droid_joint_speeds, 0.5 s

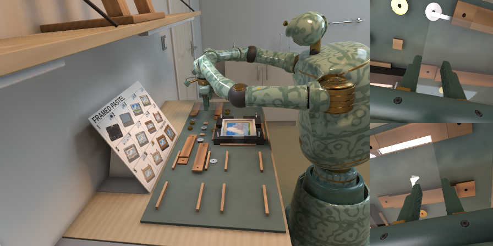R joints 114 42 -90 88 -116 109 12, 590 -216 80, 3 12 -99, 0 -99 -12, 32. L joints 102 -7 -67 56 122 -128 -74, 590 -66 78, 0 -9 -100, 0 -100 9, 32. Torso joints 191. Base. Camera 414 1149 531, 22 -89 -40, -98 -19 -10

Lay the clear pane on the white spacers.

[-0.03, -0.17, 0.12, 0.38, -0.03, 0.00, 0.56, 0.73, -0.03, 0.63, -0.10, 1.01, 0.34, -0.04, 0.45, 0.73, 0.000, 0.000, 0.000, 0.000]
